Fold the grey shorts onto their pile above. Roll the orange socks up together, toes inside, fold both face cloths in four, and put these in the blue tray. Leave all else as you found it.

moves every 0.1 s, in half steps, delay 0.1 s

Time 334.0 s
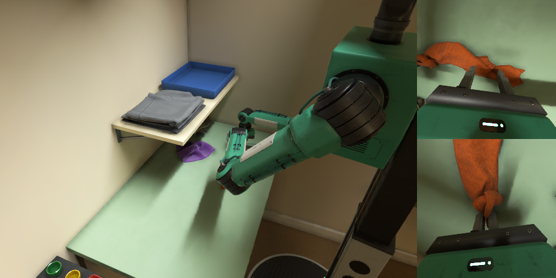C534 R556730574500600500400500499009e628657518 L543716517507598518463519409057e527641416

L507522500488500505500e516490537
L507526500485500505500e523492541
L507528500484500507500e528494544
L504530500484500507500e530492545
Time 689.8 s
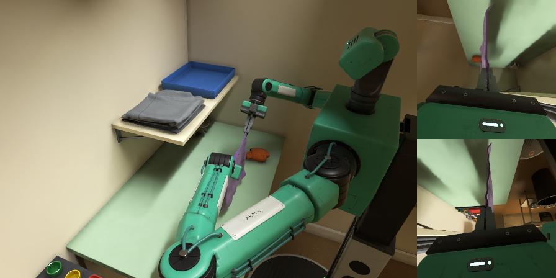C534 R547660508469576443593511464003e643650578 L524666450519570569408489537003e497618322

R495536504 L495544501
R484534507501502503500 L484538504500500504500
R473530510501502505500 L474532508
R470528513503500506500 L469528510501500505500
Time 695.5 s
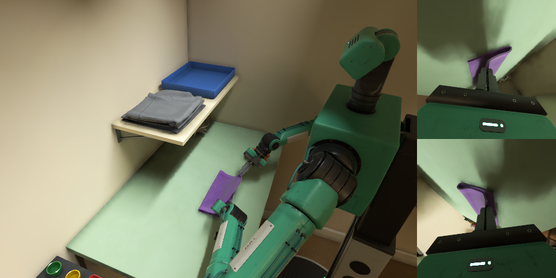C534 R546722508435569468576558470003e667673561 L517723453479565573424442530003e512662325

hold
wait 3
R496490502 L496492500500500500500
R491480504 L492486502501502498500
R483472506498500499500 L486478504
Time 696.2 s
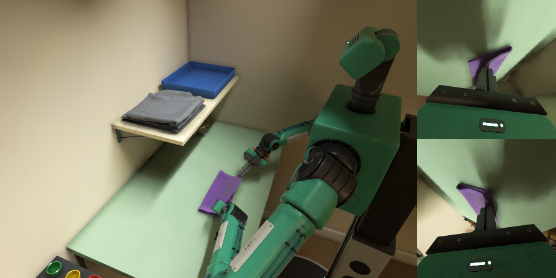C534 R546721508435569468576558470003e667673561 L517722453480565573424443530003e511662325

R476466509497500498500 L481474505501502498500
R474464513497498498500 L477474508502502497500
R471466514497498498500 L476478509502502497500
R469472514497498498500 L474480508500502496500
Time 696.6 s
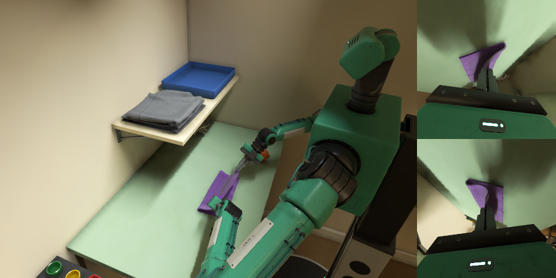C534 R541715510436569466577556469003e662671564 L513718455482565574423444531003e508658326

R467474513497498498500 L474482508500500496500
R464476514498498496500 L473486510500500496500
R461480515498500496500 L473488510500502496500
R461484516497500498500 L472488509500502496500e477476512
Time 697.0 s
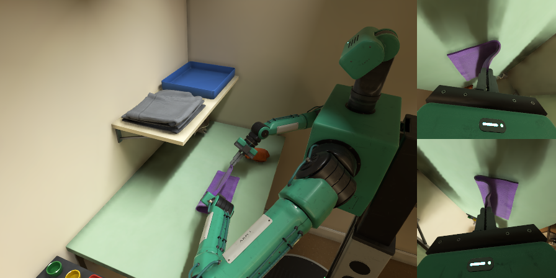C534 R533710513438569463579553469003e655670566 L507714457485565574421447531003e505654327

R463486516497498498500 L470492508502502497500e479478513
R463490516497498498500 L468496512
R463498516 L468500512499500497500
R472504512 L475502511
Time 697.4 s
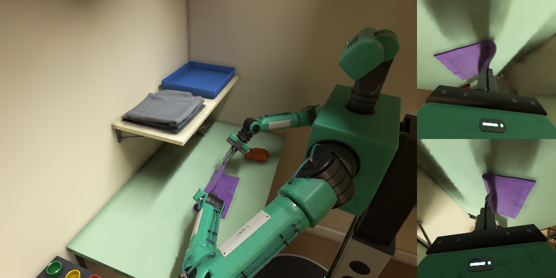C534 R525707516440570460580551468003e647671566 L501713460488565575420449532003e500650330

R483506509 L484506504
R499506502 L498504499501500503500
R512504495503502502500 L509502496500500504500
R523504492504502505500 L518502492499498506500
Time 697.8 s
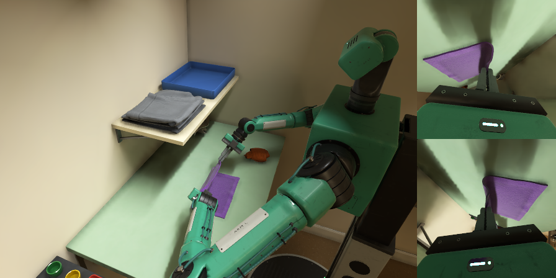C534 R520709518440570460580550468003e643672566 L497714461489565575420449532003e499649332

R528508491506502506500 L525506489500498507500
R529510489506502506500 L527508490499498509500
R529512489506502506500 L525508489499498509500
R527514490506502506500 L525508489499498509500
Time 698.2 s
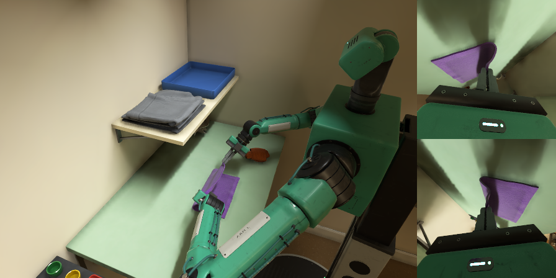C534 R525711516437569463578554469003e649672565 L501716460485565575422446531003e502653330

R527516490508502507500 L525508489499498509500
R528516491508504507500 L524510491499496509500
R526516492506504506500 L524510491499496509500
R524520491506502506500 L525512489499498509500
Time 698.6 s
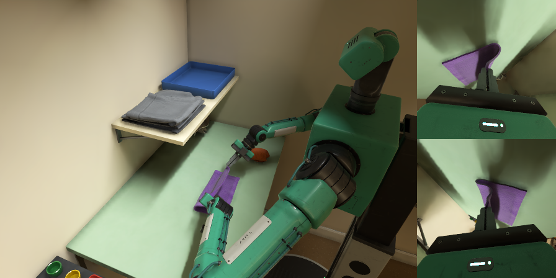C534 R531714514434567468575559470003e655673564 L506718458480564574425441530003e506658328

R523522492507502504500 L522514490499498509500
R521522491505502503500 L521516491499496506500
R520522493505504503500 L519516490499496506500
R515518495504502505500 L516512493499498506500
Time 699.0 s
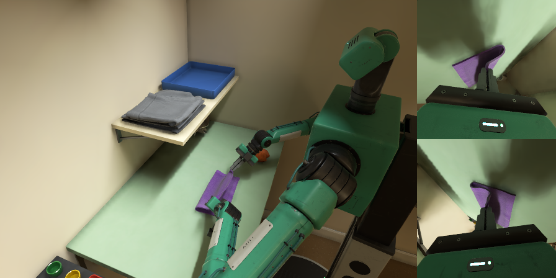C534 R535719512431567471573563471003e660675561 L511721456475563573428437529003e510662327

R511512497502502504500 L512506495
L506502497
R503500499
hold
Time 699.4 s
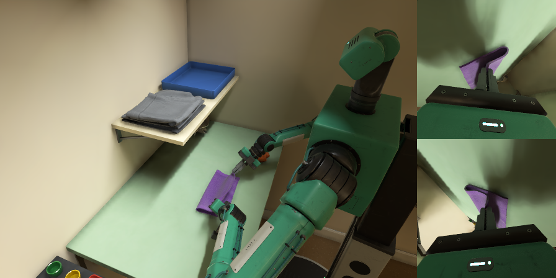C534 R537722511429566473571564471003e663677559 L513723455473563573429436528003e512665327

hold
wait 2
R503498499502500501523 L501498498499498502522
hold
L503498499502500501500
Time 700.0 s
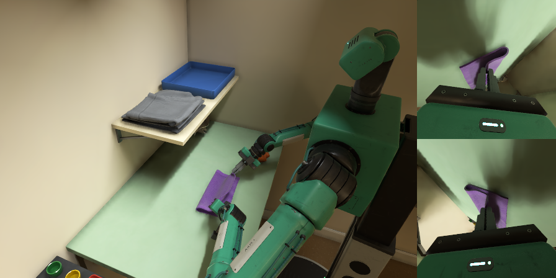C534 R537722511429566474571565471009e663677559 L513723455472563573429436528016e512665327

hold
hold
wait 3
R499498497
hold
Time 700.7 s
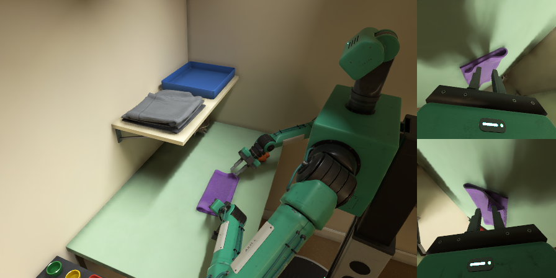C534 R537722511429566474571565472026e663677559 L513723455472562573429435528025e513665326

hold
R502500501
hold
R504498500500500500525 L501498498500500500540
R513490498 L504490493500500500540
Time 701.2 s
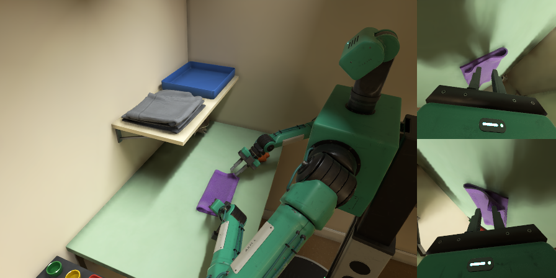C534 R537722511429566474571565472026e663677559 L513723455472562573429435528025e513665326

R523482500 L507480488500500500540
R533474503499502497500 L508470482498496499540
R536468509499506497500 L508466482498492496531
R527470513497514494500 L507472492494482490500
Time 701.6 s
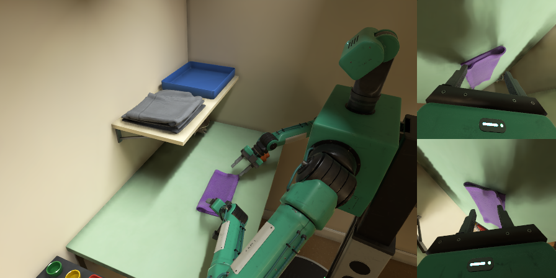C534 R541719512430566474571564471051e666674560 L514720453471563572429436527098e513663324

R513476517495522493500 L505482503492474486500
R506478517494524490500 L505486512491472483500
R504480516494524490500 L504486514491472483500e491528543
R504478514494524490500 L507486516491470483500e492532551
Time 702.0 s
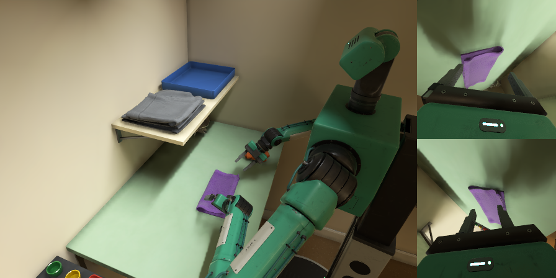C534 R545714515430569481570559459051e670674560 L515715453466569564419444518109e512666328

R504480514494524490500 L510488519491470483500e493536556
R503482515494524490500e489518487 L510490522491470483500
R503484515494524490500e486520488 L509490524490470485500
R501486514494524490500e483518490 L509492524490472485500
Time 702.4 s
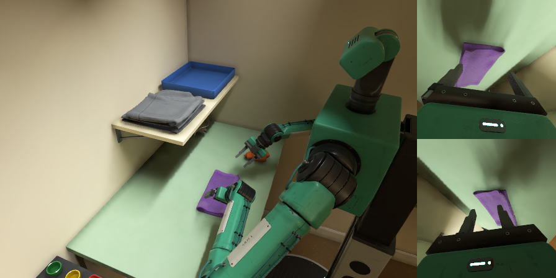C534 R545710519433574490565552445051e669676558 L516713457463577552410456502109e511673339

R501486514494524490500e480516491 L508492526491472483500
R501486514494524490500 L508492526491470483500
R502488517494524490500 L508494526491470483500
R501490519494524490500 L510496527491472483500
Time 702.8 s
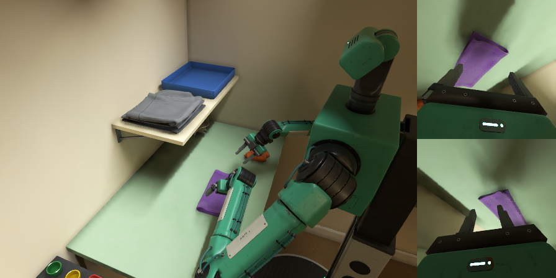C534 R546707522438579498558544432051e665680556 L518711462463585538407466485109e511681354

R501492522494524490500 L508496526491472483500
R500494523494524490500 L509496524491470483500
R500496523493524492500 L509496521493470484500
R500496528490526497500 L507498520496470486500
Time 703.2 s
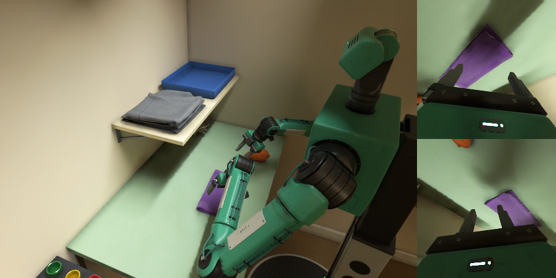C534 R546706527445583505548536420051e661682554 L519711468468591525409477467109e514687368

R498498531488530505500 L505498519499470490500
R496498535486532508500 L505500519499468490500
R493498540486530508500 L505500519500468488500
R488498544486530508500 L504502521502468489500
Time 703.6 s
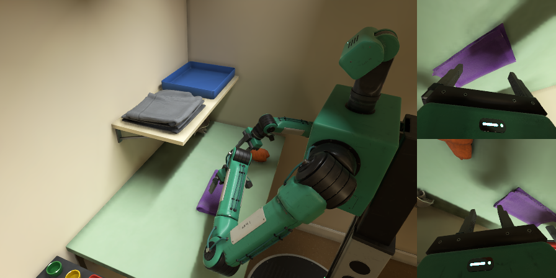C534 R545705534446583509529529409051e662684552 L520711473472595516417484447109e518691379

R485500549486530508500 L502502520502470489500
R484500551486532508500 L501502519502470489500
R482500555486532508500 L502502520502468489500
R480500558489530507500 L503504518502468489500
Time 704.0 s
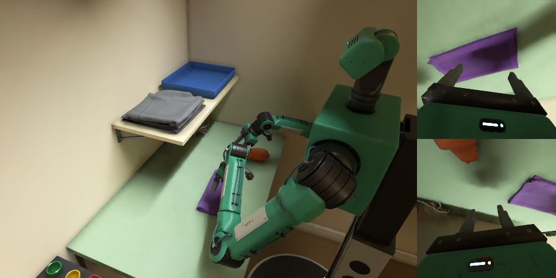C534 R542706545443581513506520402051e662686550 L521712477477597510430491429109e523694386

R481500561489530507500 L501504519502470489500
R480502558488528509500 L499504518500472488500
R480504558488528509500 L501504519501472491500
R479504560489528507500 L502506517501472491500e515504527
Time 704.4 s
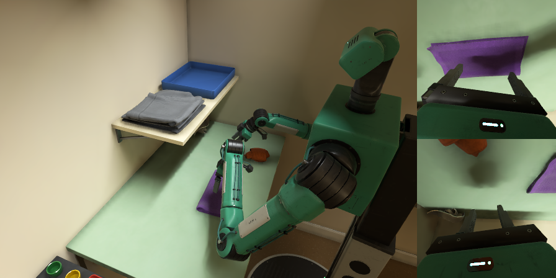C534 R538707558442580518484510402051e659688548 L521713482483598506447496415109e529697393

R480502555490526506500 L501506514501474491500
R485500542491520504500 L498504511501480494500
R491500527494514503500 L500502507500488496500
R497500512 L501500503501494498500
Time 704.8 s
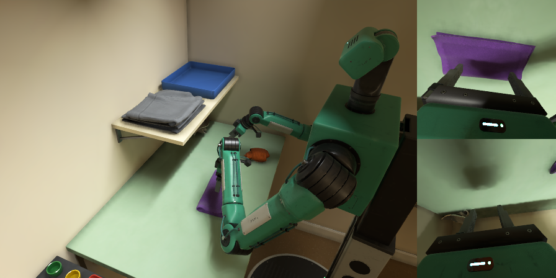C534 R533708569442579521466501406051e654690547 L521714485489599504464499407109e532698398

R499498502
hold
L500498496500500500500
hold
hold
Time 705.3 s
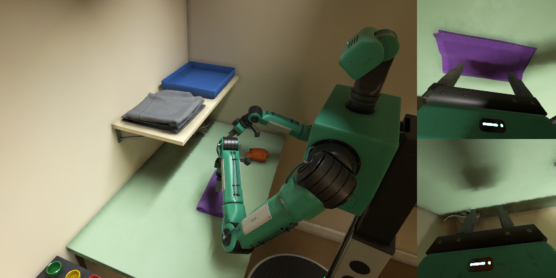C534 R533708571442579522463499407051e653690546 L521714486489599504467500406109e533698399

hold
R500496496 L500500496
hold
L499498497
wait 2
Le481490496
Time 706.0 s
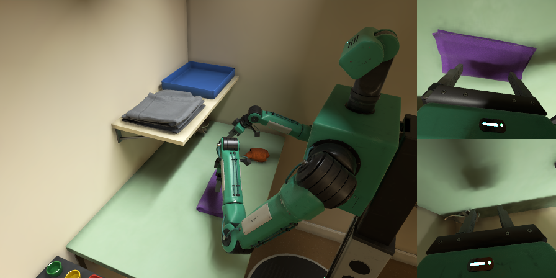C534 R533708571442579522463499407051e653690546 L521714486489599504466500406109e533698399

Le450472487
Le425456482
Le418448485
R501498498 Le421444489
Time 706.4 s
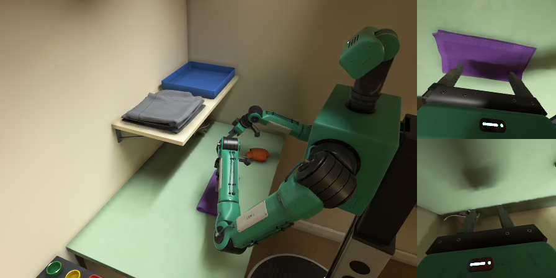C534 R533708571442579522463499407051e653690546 L521714486489599503466500406109e524693397

Le424438491
L502498497e429434496
Le431430500
Le436426503
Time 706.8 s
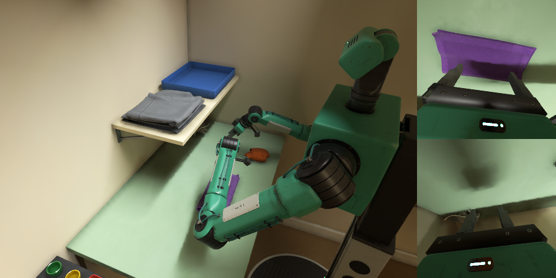C534 R533708571442579522463499407051e653690546 L521715486489599504466500406109e508680395

Le440420507
Le454430508
hold
hold
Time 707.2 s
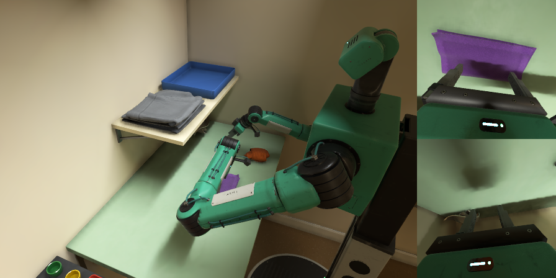C534 R533708571442579522463499407051e653690546 L521715486489599504466500406109e495664396

L502498497
hold
hold
L498506499499500497491
L495512501
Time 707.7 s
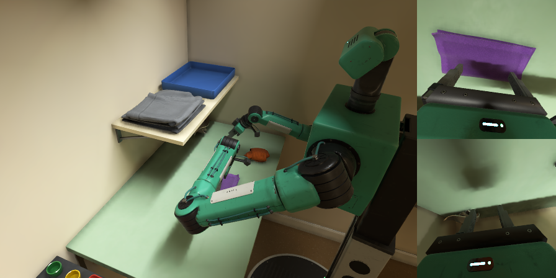C534 R533708571442579522463499407051e653690546 L521714486489599504466500406109e495663396

L494520503499500495491
L493528505498500492500
L493532505498498492500e504506505
L494532503498498492500
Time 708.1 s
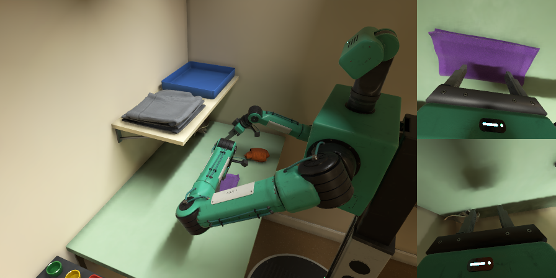C534 R533708571442579522463499407051e653690546 L519719487494600502466500406090e496665396

L496530500498500492500
L498532499499500495500
L499534497499500497500
L499532497
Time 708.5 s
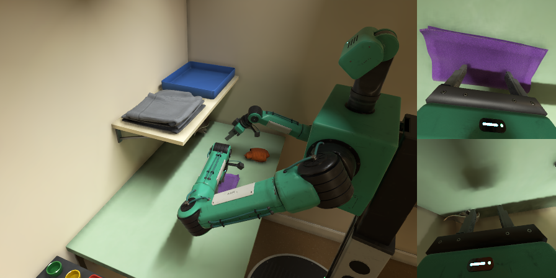C534 R533708571442579522463499407051e653690546 L518726488499600500467500406090e497667397

L501522498
L501516498
hold
hold
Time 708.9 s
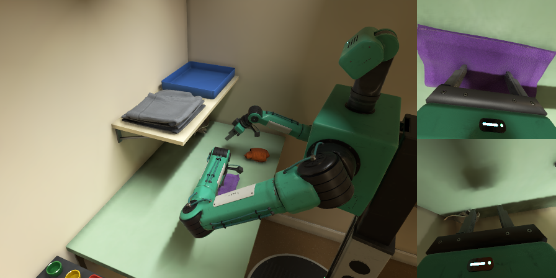C534 R533708571442579522463499407051e653690546 L518731488499600500467500406090e499669397

hold
L501504498500500500494
hold
L502504497500500500494
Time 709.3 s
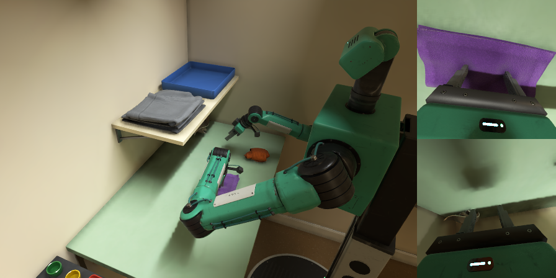C534 R533708571442579522463499407051e653690546 L518731488499600500467500406085e499669397

hold
L502504497500500500494
hold
L502504497500500500494
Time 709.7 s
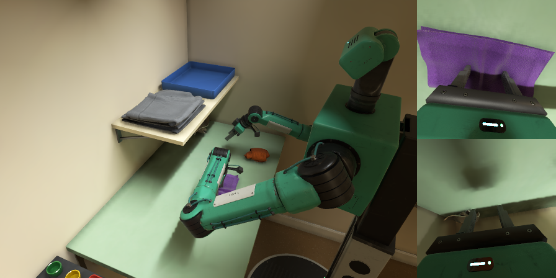C534 R533708571442579522463499407051e653690546 L518731488499600500467500406073e499669397

hold
L502504497500500500494
hold
L502504497500500500494
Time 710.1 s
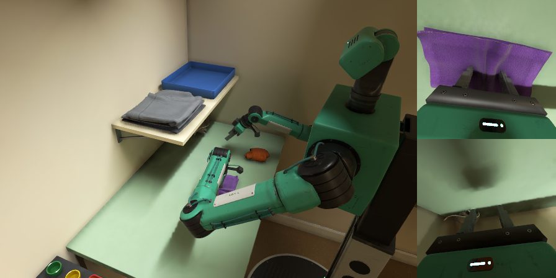C534 R533708571442579522463499407051e653690546 L518731488499600500467500406062e499669397

hold
L500504496500500500494
hold
L502504497498500499494
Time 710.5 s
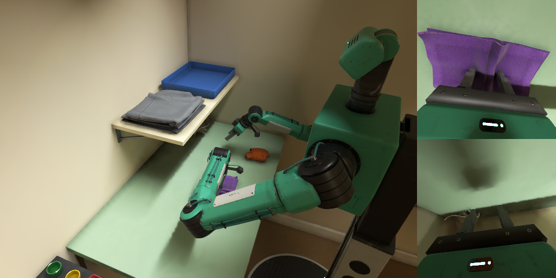C534 R533708571442579522463499407051e653690546 L518731488499600501467500406051e499669397

hold
L502504497500500500494
hold
L500504496500498500494
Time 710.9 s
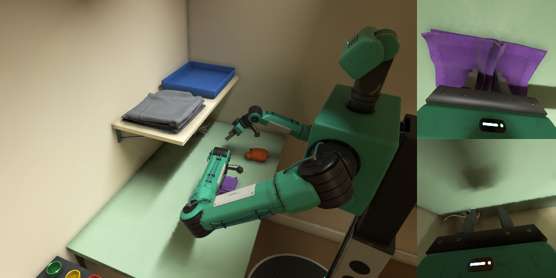C534 R533708571442579522463499407051e653690546 L518731488499600500467500406039e499669397

hold
L502504497500500500494
hold
L502506497500500500494
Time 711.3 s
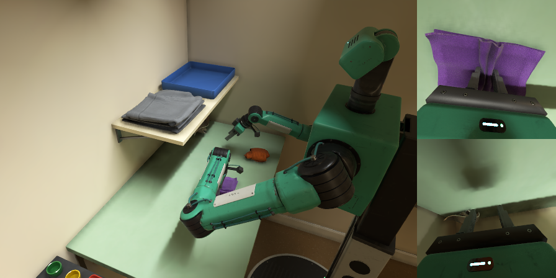C534 R533708571442579522463499407051e653690546 L518731488499600500467500406029e499669397

hold
L500504496500500500494
hold
L502506497498500499494
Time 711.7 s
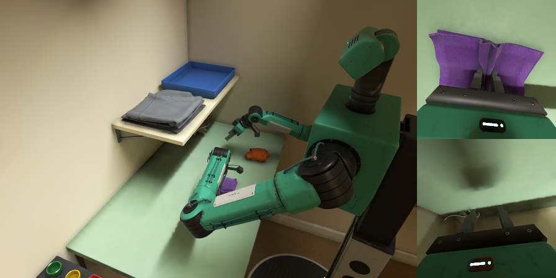C534 R533708571442579522463499407051e653690546 L518731488499600501467500406020e499669397

hold
L502506497500500500494
hold
hold
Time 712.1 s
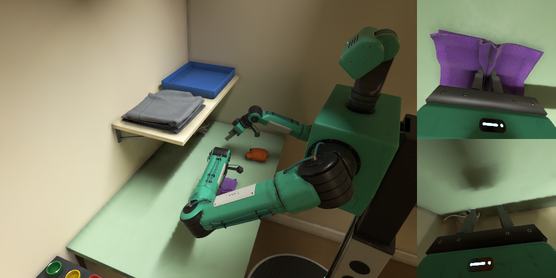C534 R533708571442579522463499407051e653690546 L518731488499600500467500406016e499669397

hold
L502506497500500500494
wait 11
L502504497
hold
L502504497
hold
hold
L502504497499500497540
L502504497499500497540
L502504497500500500540
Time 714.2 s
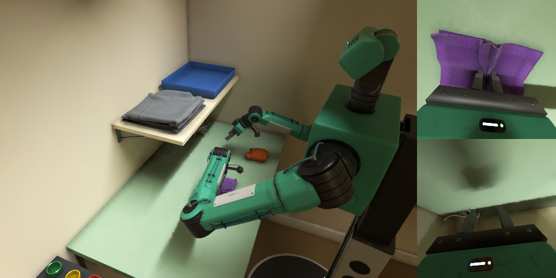C534 R533708571442579522463499407051e653690546 L518731488499600500467500406022e499669397

L500502496500500500540
L500502496500500500532
hold
hold
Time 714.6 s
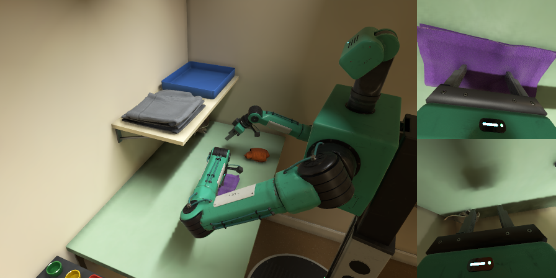C534 R533708571442579522463499407051e653690546 L518731488500600500467500406094e499669397

L502502497
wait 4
L502488497
L502474497
L501466498
